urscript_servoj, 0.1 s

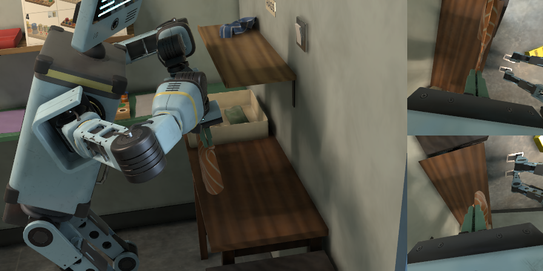R joints 135 66 -94 133 -77 76 155, 389 -216 283, 17 27 -95, -98 -1 -18, 3. L joints 122 22 -79 124 -91 90 14, 375 8 286, 23 -18 -96, -97 -5 -22, 2. Torso joints 433. Base. Camera 252 -1578 994, 8 89 -45, 99 -13 -8
servoj([2.3505, 1.1509, -1.6455, 2.3175, -1.3403, 1.3351, 2.7109]) # right
rq_move(248) # right
servoj([2.1268, 0.3771, -1.3799, 2.1567, -1.5883, 1.5701, 0.2530]) # left
rq_move(250) # left
set_torso([0.433])
set_base([0.000, 0.000, 0.0000])

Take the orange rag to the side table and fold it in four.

servoj([2.3269, 1.1381, -1.6472, 2.2302, -1.3342, 1.3411, 2.6630]) # right
rq_move(243) # right
servoj([2.1107, 0.3555, -1.3660, 2.1214, -1.5580, 1.5597, 0.3667]) # left
rq_move(255) # left
